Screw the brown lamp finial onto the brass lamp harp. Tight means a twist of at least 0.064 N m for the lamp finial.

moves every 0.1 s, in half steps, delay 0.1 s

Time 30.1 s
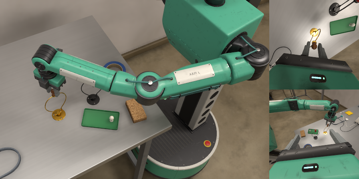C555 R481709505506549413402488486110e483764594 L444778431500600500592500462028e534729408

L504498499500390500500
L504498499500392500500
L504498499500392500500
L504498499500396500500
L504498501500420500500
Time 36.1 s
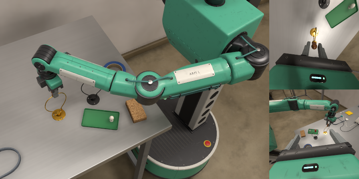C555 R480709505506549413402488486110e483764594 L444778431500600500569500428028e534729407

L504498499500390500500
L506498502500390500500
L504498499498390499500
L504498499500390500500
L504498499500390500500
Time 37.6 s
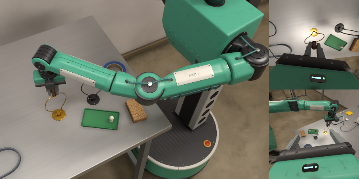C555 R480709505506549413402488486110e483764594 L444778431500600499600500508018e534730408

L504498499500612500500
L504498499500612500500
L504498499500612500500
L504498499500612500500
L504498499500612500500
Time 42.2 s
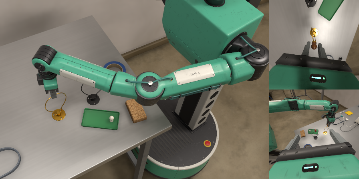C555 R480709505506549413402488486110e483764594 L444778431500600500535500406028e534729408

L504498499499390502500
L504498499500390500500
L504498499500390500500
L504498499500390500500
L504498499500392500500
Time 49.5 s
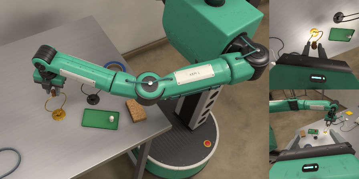C555 R480709505506549413402488486110e483764594 L444778431500600500600500491028e534729407

L504498499500390500500
L504498499500392500500
L504498499500396500500
L504498501500422500500
L504496499500460500483
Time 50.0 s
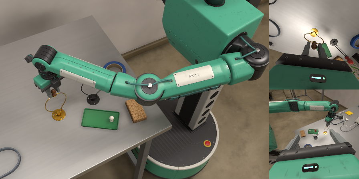C555 R480709505506549413402488486110e483764594 L444778431500600500563500577028e534731408

L504496499500522500500
L504498499500576500500
L504498499500600500500
L504498499500606500492
L504498499500606500500
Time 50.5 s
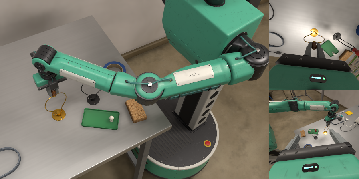C555 R481709505506549413402488486110e483764594 L444778431500600500591500542018e534731408

L504498499500606500500
L504498499500606500500
L504498499500606500500
L503498499499606502500
L503498499500606500500
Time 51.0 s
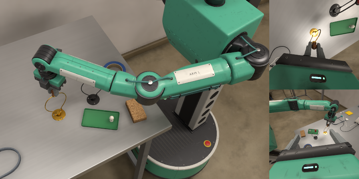C555 R481709505506549413402488486110e483764594 L444778431500600500585500447018e534729408

L503498499500604500500
L503498499499604502500e498506506
L503498499499606502500
L503498499500606500500
L502498501500606500500
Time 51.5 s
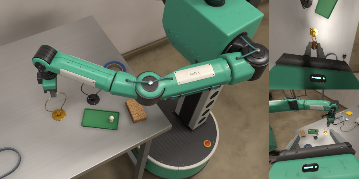C555 R481709505506549413402488486110e483764594 L444778431500600500503500400018e534729407

L502498501501604503500
L502498501501604503500
L502498501500606500500
L502498501500606500500
L504498501500606500500
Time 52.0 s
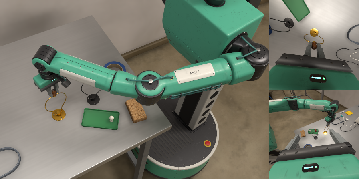C555 R481709505506549413402488486110e483764594 L444778431500600500419500441018e534728407

L504498501500606500500
L504498501500606500500
L504498499502608501500
L503498499501608503500
L503498499499608502500
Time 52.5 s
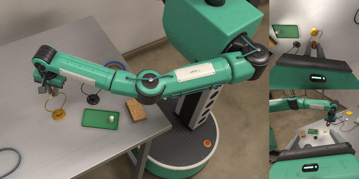C555 R481709505506549413402488486110e483764594 L444778431500600500406500534019e534727407

L504498501500608500500
L504498501500608500500
L504498501500604500500
L504498499499586502500
L504498499499566502500
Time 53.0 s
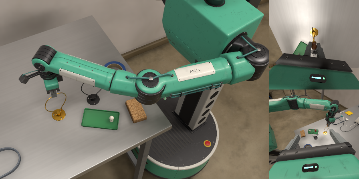C555 R481709505506549413402488486110e483764594 L444778431500600500474500597018e534726407

L504498499500544500500
L504498499500528500500
hold
L504498499500504500500
hold
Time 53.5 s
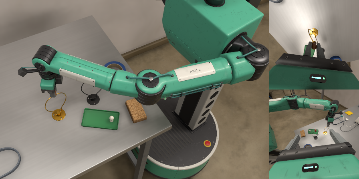C555 R480709505506549413402488486110e483764594 L444778431500600500503500600018e534725406

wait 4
L504500499
hold
hold
L504500499500502500524
L504498499
hold
hold
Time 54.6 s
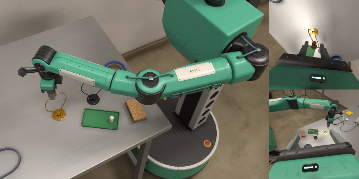C555 R480709505506549413402488486110e483764594 L444779431500600500504500600042e534725407

L504482501499496504500
L504456501499488510500
L506434500500480519506e514482458
L509426499503478524500
L511430497503478528505
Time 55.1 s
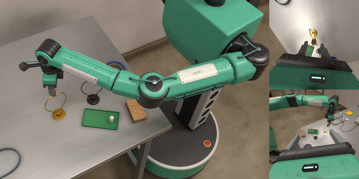C555 R480709505506549413402488486110e483764594 L444769431490600499493500600048e536722401

L515438499503478530500
L519446500503480528503
L521452501505482529500
L525460500506482532500
L530466499506484534500
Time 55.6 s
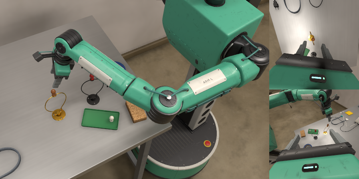C555 R480709505506549413402488486110e483764594 L448754431464593498476492597054e545718384

L534472501506486532504
L535476501508486532500
L534480501508488532500
L534484501508490528500
L529488501505492523500
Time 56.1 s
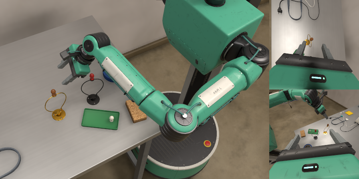C555 R481709505506549413402488486110e483764594 L456748431438578498468477592058e556720370

L523492501504494518500
L516496501503496511503
hold
hold
hold
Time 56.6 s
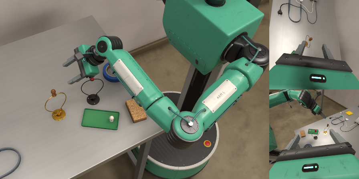C555 R481709505506549413402488486110e483764594 L460746432430571497467471590061e560723365

hold
hold
hold
hold
hold
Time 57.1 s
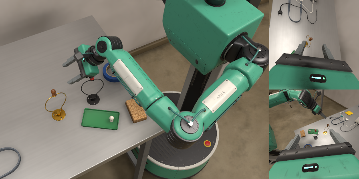C555 R481709505506549413402488486110e483764594 L460746432430571497467471590061e560723365

hold
hold
hold
hold
hold
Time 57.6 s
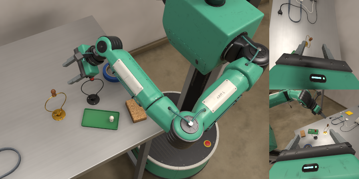C555 R480709505506549413402488486110e483764594 L460746431430571497467471590061e560723365

done
